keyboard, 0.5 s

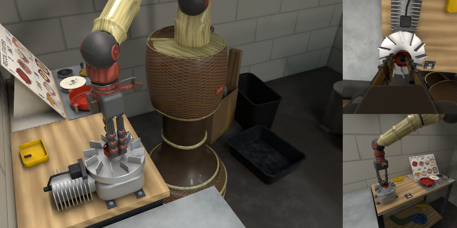R -156 567 651, 1 100 1, -53 -1 85, 36. Base. Camera 718, 0 58 81, 100 0 0

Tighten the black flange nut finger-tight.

> a9 e58 j1 x2
